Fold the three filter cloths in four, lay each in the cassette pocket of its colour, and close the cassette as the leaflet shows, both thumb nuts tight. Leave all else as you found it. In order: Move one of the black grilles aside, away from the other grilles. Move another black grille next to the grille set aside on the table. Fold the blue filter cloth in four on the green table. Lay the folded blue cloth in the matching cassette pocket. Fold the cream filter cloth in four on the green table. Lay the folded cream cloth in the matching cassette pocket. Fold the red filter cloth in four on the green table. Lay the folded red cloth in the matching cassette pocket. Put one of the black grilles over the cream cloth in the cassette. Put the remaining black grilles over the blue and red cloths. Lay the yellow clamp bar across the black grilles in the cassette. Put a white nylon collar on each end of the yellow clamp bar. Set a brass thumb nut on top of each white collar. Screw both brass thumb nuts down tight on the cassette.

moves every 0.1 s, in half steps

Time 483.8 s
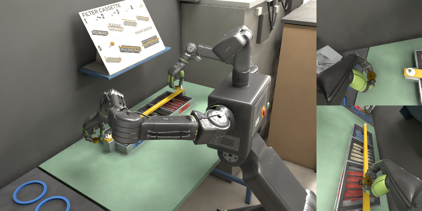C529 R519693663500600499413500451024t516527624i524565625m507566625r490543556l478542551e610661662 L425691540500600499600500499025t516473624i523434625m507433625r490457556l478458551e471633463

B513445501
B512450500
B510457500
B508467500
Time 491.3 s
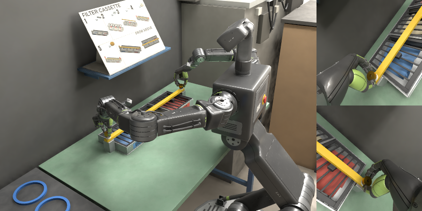C529 R527703686499600500414499551024t516527624i524565625m506566625r490543556l478542551e624662687 L433701563500600500549500413024t515473624i523434625m506433624r490457556l478458551e483643478

hold
Rt500511497
Rt500513497i499495499
Rm500493498
Rm500493497
hold
R502500498498508500500t500512497 L502498500500508500500
R502498498498522500500e488498503 L502498500500522500500
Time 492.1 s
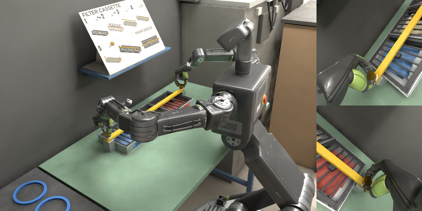C529 R527703686499600500415499553023t515528624i524566625m506566625r490543556l478542551e624662688 L433701563499600500547500412024t515473624i523434625m506433624r490457556l478458551e483644478

R502498498500532500500 L502498500500530500500
R502498498500534500500 L502498500500534500500t501487497m501505499
R502498498500534500500 L502498500500536500500
R502498500500536500500 L502498500500536500500
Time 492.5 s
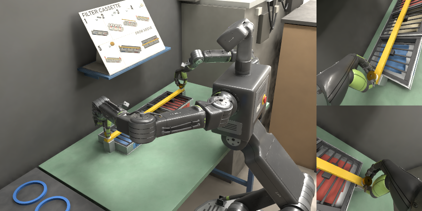C529 R527703686499600500430499572023t514528624i524565626m506567625r490543556l478542551e619663688 L433701563499600500524500403024t516473624i523434625m506433625r490457556l478458551e482646480

R502500500500536500500 L504500498500534500500
R502498498500534500500 L504500500502534500500e489502521
R502498498500534498500 L502500500500536500500
R502500498500534498500 L502498500500536500500t500488497
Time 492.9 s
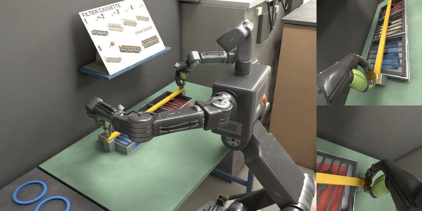C529 R527703686499600500452500588023t514528624i524566626m506567625r490543556l478542551e612665689 L433701563499600500498500400024t516473624i523434625m507433625r490457556l478458551e480647484

R502500498500534500500 L504500500500534498500
R504498498500534500500t502511497e464500498 L504500500500534500500
R504498498500534498500 L504498500500534500500
R504500498500534498500 L502498500500534500500
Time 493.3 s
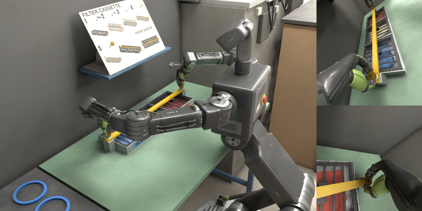C529 R526703686499600501476499597023t515528624i524566626m506567625r490543556l478542551e605666688 L433701563499600501472501404025t515474624i523435625m507434625r490457556l478458551e477649490

R502500498500534500500 L502500500498534500500
R502500498498534500500t502511497i499493498e468494498 L504498500498536500500
R504500498498528500500 L504498500500528500500
hold
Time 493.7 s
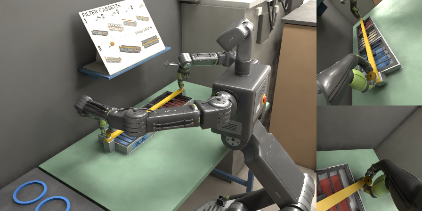C529 R526703686499600501500499600023t516528624i524566625m506567625r490543556l478542551e598666688 L433701563500600501450500413025t516474625i523435625m507434625r490457556l478458551e475650497

R504498498
hold
hold
R502496498e500490502 L502494500
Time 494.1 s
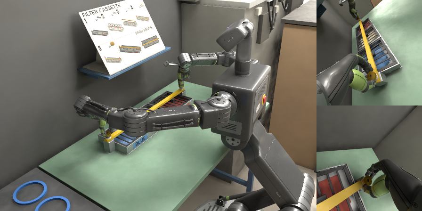C529 R527703686499600501501499600023t516528624i524566626m506567625r490543556l478542551e598666688 L433701563500600501449501414025t516474625i523435625m507434625r490457556l478458551e475650497

R502492498e498484502 L502492500
hold
L504492500500500500500
hold
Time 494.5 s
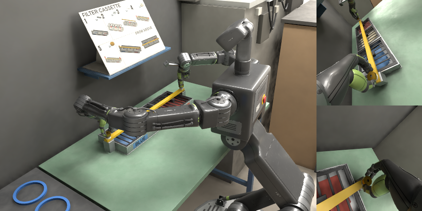C529 R526703686500600500501500600023t517528624i524566626m506567625r490543556l478542551e598664688 L433700563500600500449500414025t516474625i523435625m507434625r490457556l478458551e475650497

hold
Rt500509498i499495498m500494498 Lt500491498i500504499m500503499
Rt500503499i499498499m500498499 Lt500497500i500501500m500501500
Rt500499500i500501500m500501500 Lt500501500i500499500m500499500
Rt500497500i500503500m500503500 Lt500503500i500496500m500497500
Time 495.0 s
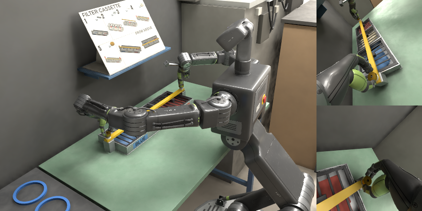C529 R527702686499600500501500600026t517527624i524568626m506569625r490543556l478542551e598664688 L433700563500600501449500414027t515475625i523435625m507433625r490457556l478458551e475649497

Rt500495500i500505500m500505500 L502500498t500505500i500494500m500494500
Rt499489500i500511500m500510500r500498503l500500503 Lt500510499i500490500m500490500r500502504l500501504
Rt499491500i500509500m500507500r500497504l500499503 Lt500507499i500492500r500501503l500501503
Ri500505500r500499505l501498506 Lt500504500i500494500r500502507l501502506
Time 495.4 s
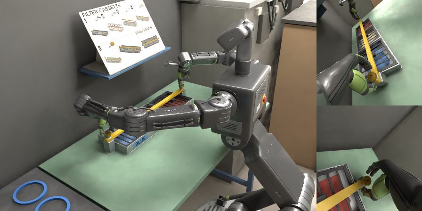C529 R527702686500600500501500600045t516518624i524578626m506578625r490541559l478541554e598664688 L433700563500600501449500414045t515484624i523425625m507424625r490458559l478459554e475649497

Rr500499503l500499503 Lr500501504l500500503
Rl500500503 Lr500500504l500500503
Ri499499500r500500502l500500502 Lr500500502l500500502
R502502500r500500502 L502504500r500500502
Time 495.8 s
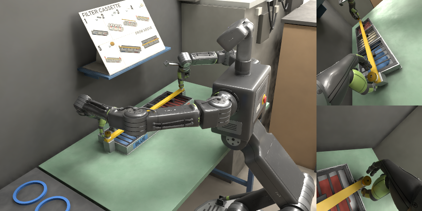C529 R527702686499600500501500600046t515516624i524578625m506578625r490540563l478540558e598664688 L433700563500600500449500414046t515484625i523423625m507423625r490459564l478460558e475650497

R502506500500498500500r500500502e502490502 L502510500500498500500r500500502
R504504500500486500500r500500502l500500501e512482503 L502508500500486500500r500500502l501500501
R502498500500474500500r500500502 L502500498500474500500r500501501
R502498500500468500500r500500502 L502496498500468502500r500501501
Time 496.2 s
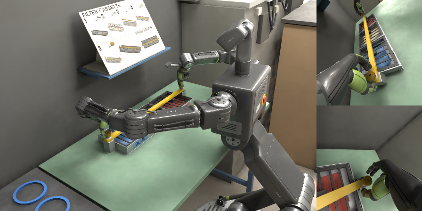C529 R527703686500600500488500599046t515516624i523577625m506578625r490540565l478540559e601661689 L433702563500600500461500408046t515484625i523423625m507423625r490459566l479460559e476650494

R502496500500468500500l501499501 L502496498500468502500l500501501
R502498500500468502500 L502498500500468500500e512490471
R502498500500468502500 L502498500500468500500
R502498500500468500500 L502496500500468500500
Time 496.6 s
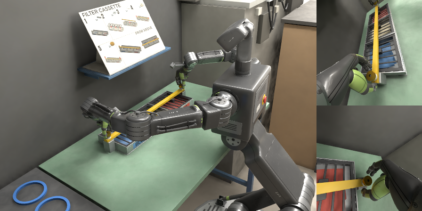C529 R527703686500600500464500593046t515516624i523577625m506578625r490540566l479539560e608661689 L433702563500600500484500401046t515484625i523423625m507423625r490460566l478461560e478649488

R502498498500468500500 L502498500500468502500
R502498498500468500500 L502496500502468502500
R502498500500468500500 L502496500502468500500
R502498500500468502500 L502498498500468500500
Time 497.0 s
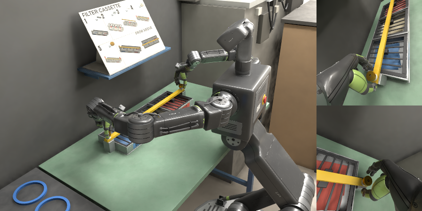C529 R527703686500600500442500582046t515516624i523577625m506578625r490540566l479539560e614660689 L433702563500600500509500400046t515484625i523423625m507423625r490460566l478461560e480648483

R502498500500468502500 L502498498500468502500
R502498500500468500500 L502498500500468502500e509484485
R502498500500468500500 L502498500500466500500
R502498500500468502500 L502496500500466500500
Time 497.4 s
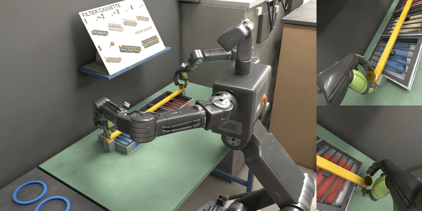C529 R527703686500600500426500568046t515516624i523577625m506578625r490540566l479539560e620659688 L433702563499600500530500405046t515484625i523423625m507423625r490460566l478461560e482645479

R502498500500468502500 L502498500500468500500
R502498500500468500500 L502496500500468500500
R502498500500468500500 L502498498500468500500
R502498500500468500500 L500498500500468502500
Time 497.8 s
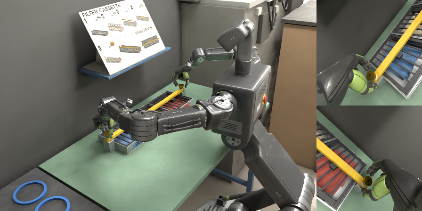C529 R527703686500600500411500545046t515516624i523577625m506578625r490540566l479539560e625658688 L433702563500600500555500416046t515484625i523423625m507423625r490460566l478461560e483643478

R502498500500468500500 L502498498500468500500e500484504
R502498500500468500500 L502496500500466500500
R502498500500468500500 L502498500500466500500
R502498498500466500500 L502498500500468500500
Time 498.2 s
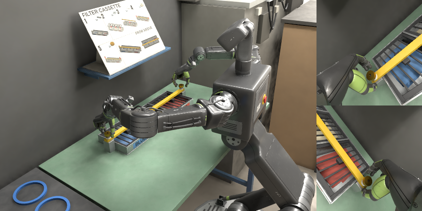C529 R527704686500600500402500522046t515516624i523577625m506578625r490540566l479539560e627658687 L433702563500600500574500433046t515484625i523423625m507423625r490460566l478461560e483640479

R502496498500466502500 L502496500500468500500
R502496500500468502500 L502498498500468500500
R502498500500468500500 L502498498500468502500
R500498498500468500500 L500498500500466502500
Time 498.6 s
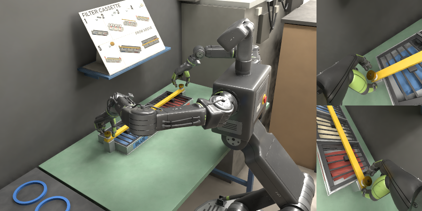C529 R527703686499600500400499497046t515516624i523577625m506578625r490540566l479539560e627658687 L433702563499600500588501452046t515484625i523423625m507423625r490460566l478461560e482639480

R502498498500468500500 L502498500500466500500
R502500498500468500500 L502498500500468500500e492488525
R502498498500468500500 L502498500500468500500
R502498500500468500500 L502496498500468500500
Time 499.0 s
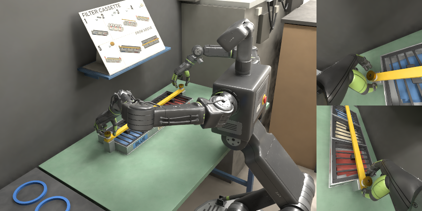C529 R527703686499600499404499473046t515516624i523577625m506578625r490540566l479539560e625659688 L433702563500600500597500476046t515484625i523423625m507423625r490460566l478461560e481637485

R500498500500470500500 L502498498500470500500
R500498498500480500500 L500500498498482500500
hold
L502498498
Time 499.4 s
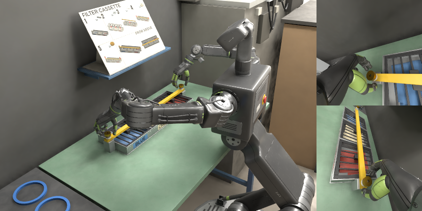C529 R527703686499600499408499462046t515516624i523577625m506578625r490540566l479539560e622660688 L433702563500600499599500487046t515484625i523423625m507423625r490460566l478461560e480637488

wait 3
R502498500
hold
R502498500
hold
hold
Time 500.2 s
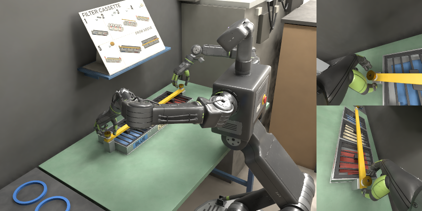C529 R527703686499600499407499462046t515516624i523577625m506578625r490540566l479539560e623660688 L433702563500600499599500486046t515484625i523423625m507423625r490460566l478461560e480637488

R502498498502486500500 L502498498500486500500
R502498498502474500500t500505500i500494500m500494500e482498503 L502498498500474500500t500493499i500505500m500506500
R500498500500482500500t500511500i500488500m500488500 L500498500500480500500t500488499i500511500m500512500
R500498498500494500500t499511500 Lt500495500i500505500m500505500
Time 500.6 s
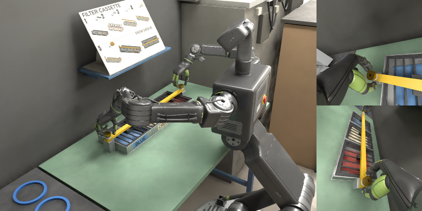C529 R527703686499600500413499451036t516521624i523572626m506572625r490540566l479539560e620659688 L433702563500600499600500499035t515478624i523428625m507428625r490460566l478461560e479636491

Rt500504500i500498500m500499500 Lt500496500r500500499l501500499
Rt500507499i500497499m500498499r500500497l500500498 Lt501491498i500503499m499503498r500500497l501499497
Rt501512497i499495498m500496498 Lt501486497i499507499m499506498
Rr500500497l501500497 Lt500498501i500503501m500504501r500500501l500500501
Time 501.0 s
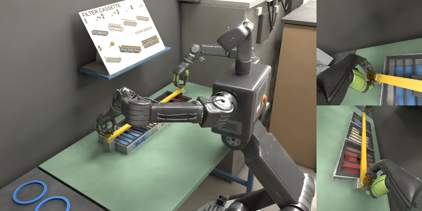C529 R527704686500600500413500451025t515527624i523567625m506568625r490540564l479539558e621660688 L433702563500600499600500499025t516472623i523432625m506432624r490460564l479461557e479636491

Rt501512497i499494499m500493498r500500497l501501497 Lt500501501i500498501m500499501
Rr500500497 Lt500495499i500501500m500502500r500500501l500500501
Rr500500497l500500498 Lt501489497i500504499m500504498r500500497l501500497
R500496500500502500500t501512497m499494498r500500497l500500498 L502500498500502500500t501488496i499505498m500505497
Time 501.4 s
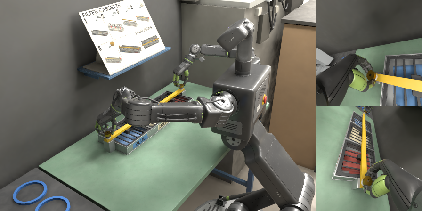C529 R527704686500600500413499451024t515527624i523566625m507567625r490540560l479540555e620660688 L433702563500600499600500499024t516472624i524432625m506432625r490460564l479461557e479636491

R502496500500512500500 L502498498502514500500t501486496i499507498m500508497r500500497l501499497
R502496500500524500500r500501497l500501498 L500498498502528500500m500508498r500500497l501499498
R502498500500530500500 L500498498500534500500l500500498e509500477
R500498500500532500500 L502498498500534500500t499487497r500500497l500500498
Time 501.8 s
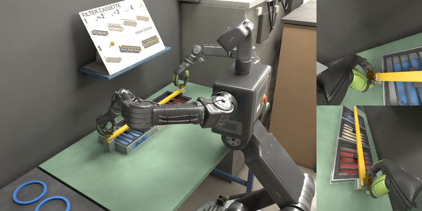C529 R527703686500600499406500467024t515528624i523566625m506567625r491541557l479540552e623659688 L433702563500600499598500479023t517471624i523433625m506433625r490460561l479460554e480637487

R500496500500530500500i500494498r499501499l500501499 L502498500500534500500l500500498
R502496500500530500500 L502498500502536500500r500499497l500499498
R502496500500530502500 L500498498502536500500
R502496500500530502500r500502499l500501499 L502498498500534500500
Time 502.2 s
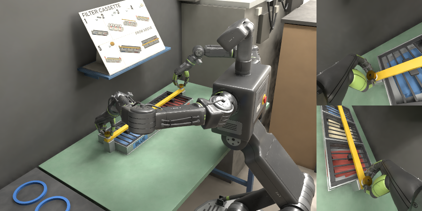C529 R527703686499600499401499489024t515528624i524566625m506567625r490542557l478541552e626658687 L433702563500600500589500454023t516472624i523434625m506433625r490459558l478459552e482639482

R502496500500530500500 L502498498500534500500t500486496i500505499r500499499l500499499
R502496500500530500500 L500498498500534500500
R502496500502532500500 L502498500500534500500
R502496500500532500500 L502500500500534500500r500499499
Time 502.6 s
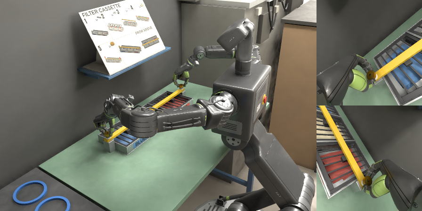C529 R527703686500600500401500513024t515528624i524566625m506567625r490543556l478542551e627658687 L433702563500600499574500433023t516471624i524434625m506433625r490459557l478459551e483640479

R502496500500530500500 L502500500502536500500e504502494
R502496500500530500500 L502498500502536500500
R502496500500530500500 L502498500500534500500
R502496500500530500500 L502500500500534500500
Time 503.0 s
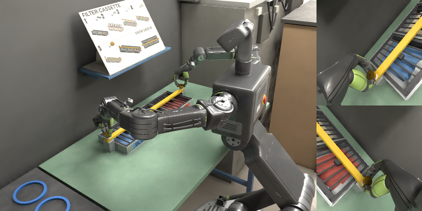C529 R527703686499600500406500535024t515528624i524566625m506567625r490543556l478542551e627658687 L433702563500600500554500416023t516472624i524434625m506433625r490458556l478459551e483641478

R502496500500530500500 L502500500500536500500
R502498500500530500500 L502498500500536500500t499487496i499504499r499499499
R502496500500530500500e484498503 L502500500500534500500
R502496500500530500500 L502500500500534500500
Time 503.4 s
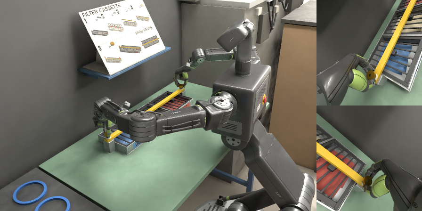C529 R527703686499600500416500555024t515528624i524566625m506567625r490543556l478542551e624659688 L433702563499600500531500405023t516472624i524434625m506433625r490457556l478458551e482644479

R502498500500530500500 L502500500500536500500
R502498500500530500500 L502500500500536500500
R502496500500530500500 L502498500500536500500
R502496500500530500500 L502500502500534500500t500485496
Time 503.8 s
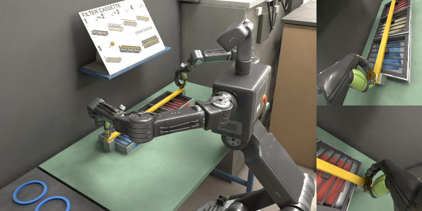C529 R527703686499600500431500572024t515528624i524566625m506567625r490543556l478542551e620659688 L433702563499600500505501400023t516472624i524434625m506433625r490457556l478458551e480647482

R502496500500530500500 L502500502500534500500
R504498500500530500500 L504498500500536500500e488504527
R504498500500530498500 L504500502500536500500
R504498500500530498500 L504500502498534500500
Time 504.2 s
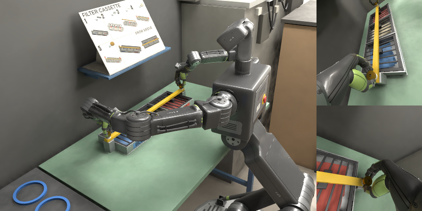C529 R527704686500600500449500586024t515528624i524566625m506568625r490543556l478542551e614660689 L433702563499600501479501402023t516472624i524434625m506434625r490457556l478458551e478648487

R504496500500530500500 L504498502498534500500
R504496500500530500500e466498500 L504498502500536498500
R502498500500530500500 L504498502500536498500
R504496500500528500500 L504498502500532500500e489502539
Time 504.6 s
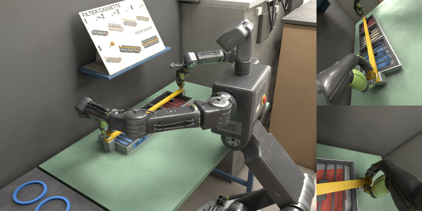C529 R527704686499600500467499595024t515528624i524566625m506567625r490543556l478542551e608661689 L432702563500600501457501410023t516472624i524434625m506434625r490457556l478458551e476650495

R504496500500518500500 L504498502498520500500
L504498502498508500500
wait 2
Rt500506499i499497500m500497499 Lt499493498i500501500m500503499
Rt499500500i500499500m500499500 Lt500499500i500500501m500501500
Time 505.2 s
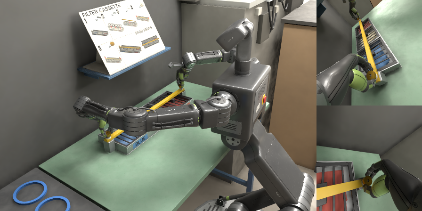C529 R527703686499600501475499597024t516528624i524566625m506568625r490543556l478542551e606661689 L432702563500600501449501414024t516473624i524434625m506434625r490457556l478458551e475650498

Rt500498500i500502500m500502500 Lt500502500i500498500m500498500
Rt500496500i500504500m500504500 Lt500504500i500496500m500495500
Rt500490500i500510500m500510500r500499502l500499501 L504500500t500510500i500490500m500489500r500501502l500500502
Ri499511500m500508500r500497504l501498505 Lt499510500r501503503l500501504
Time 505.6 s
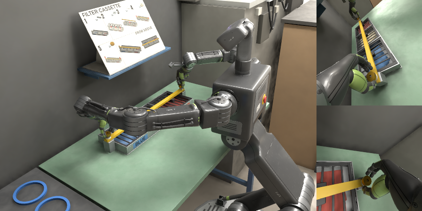C529 R527703686499600500475499597038t515521624i524573625m506575625r490542557l478542552e606661689 L433702564500600501449500414039t516480624i524427625m506426625r490458557l478459552e475650498

Ri499507500r500499505l500499503 Lt499507500i500494500r500502506l500501503
Ri500502500m500501500r500499503l501498505 Lt499502500r500501504l501502505
Ri500499500r500500502l500499504 Li500499500l501500503
Rr500500502 Li500499500r500500502l500500502
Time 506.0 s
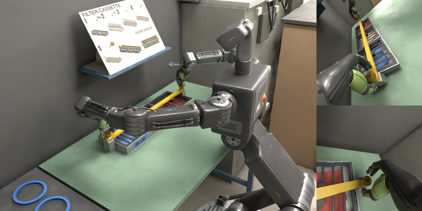C529 R527703686499600500475500597046t515517624i524577625m506578625r490541561l478539557e606661689 L433702563500600500449500414047t515484624i524423625m506422625r490460562l478460557e475650498

Rr500500502 Lt500499500r500500502l500500502
R502500498r500500502l501500501 Lr500500502
R500500498500492500500r500500502l501500501 L500498498500492500500r500500502
R500500500500478500500r500500502 L500498498500478500500r500500502
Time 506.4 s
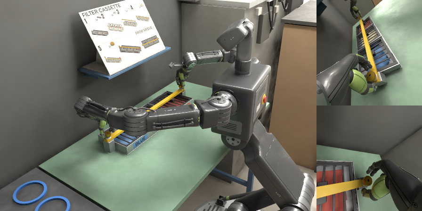C529 R526704686500600500470500596046t515516624i524577625m506578625r490541564l479539559e606661689 L433702563500600500453500412046t515484624i524423625m506422625r490460564l478460559e475650497

R502498500500470500500r500500502l500500501 L502496498500468502500r500500502
R504496498500466500500 L504496498500466502500l501501501
R504496498500464500500r500499501 L502496498500466500500e512492469
R502498502500466500500 L502498500500466500500
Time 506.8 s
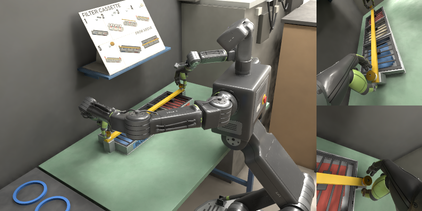C529 R527703686500600500447500585046t515516624i524577625m506578625r490540566l478539560e613660689 L433702563500600500477500403046t515484624i524423625m506422625r490460566l479461560e477649490

R500498502500466500500 L502498500500466502500
R502498500500466502500 L502498500502466502500
R502498500500466502500 L502496500502466500500
R502498498500466500500 L502498500500466500500e511484481
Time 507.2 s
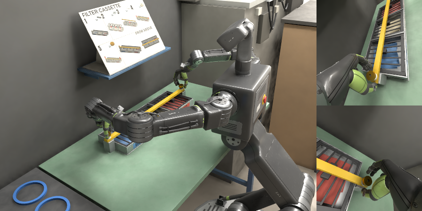C529 R527704686500600500427500568046t515516624i524577625m506578625r490540566l478539560e620659688 L433702563500600500503500400046t515484624i524423625m506422625r490460566l479461560e480647484

R502498500500466500500 L500498500500466500500
R502498502500466502500 L502498498500464500500
R502498500500466502500 L502496498500464502500
R502498498500466500500 L502496500500466502500
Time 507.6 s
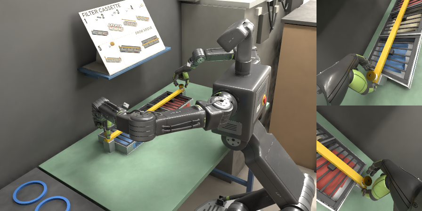C529 R527704686499600500412499547046t515516624i524577625m506578625r490540566l478539560e624659688 L433702563499600500529500404046t515484624i524423625m506422625r490460566l479461560e482644480

R502498498500466500500 L502496500500466500500
R502498500500466500500 L502498500500466500500
R502498500500466500500e508488499 L502498498500466500500
R502496500500466500500 L500498498500466500500
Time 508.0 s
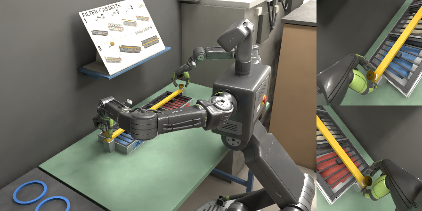C529 R527704686500600500403500523046t515516624i524577625m506578625r490540566l478539560e627657687 L433702563500600500552500415046t515484624i524423625m506422625r490460566l479461560e483642478

R502496500500466500500 L500498500500464502500
R502500498500464500500 L502498500500464500500e499482508
R502498500500464502500 L504498500500466500500
R502498500500466500500 L502498500500466500500
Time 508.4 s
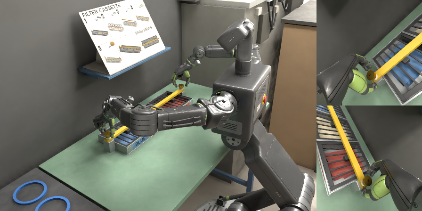C529 R527703686499600500400499497046t515516624i524577625m506578625r490540566l478539560e627657687 L433702563500600500573500431046t515484624i524423625m506422625r490460566l479461560e483639479

R502498500500466500500 L502498498500466500500
R500498498500466500500 L500496498500466500500
R502498498500466500500 L502498500500464502500
R502498498500464500500 L502498500500464502500
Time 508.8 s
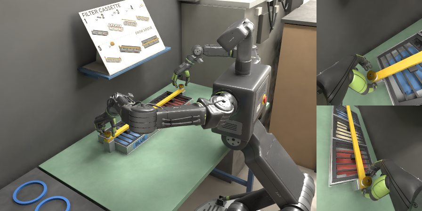C529 R527704686500600499404500471046t515516624i524577625m506578625r490540566l478539560e625658688 L433702563499600500588501453046t515484624i524423625m506422625r490460566l479461560e482637481

R502498498500464500500 L502498500500466500500e491490523
R500498498500466500500 L502498500500466500500
R502498500502466500500 L500498498500466500500
R502498498502466500500 L502498498500466500500
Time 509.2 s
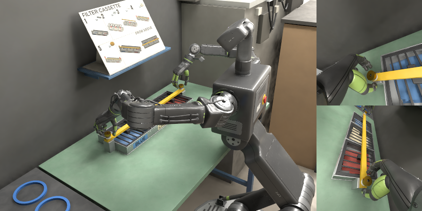C529 R527704686500600500415500447046t515516624i524577625m506578625r490540566l478539560e620659688 L433702563500600500597500477046t515484624i524423625m506422625r490460566l479461560e481636485

R502498498500466500500 L502498498500464500500
R502498498500466500500 L502498500500464500500e490488533
R502498498500472500500 L500498500500474500500
R500498498 L500496500498488500500
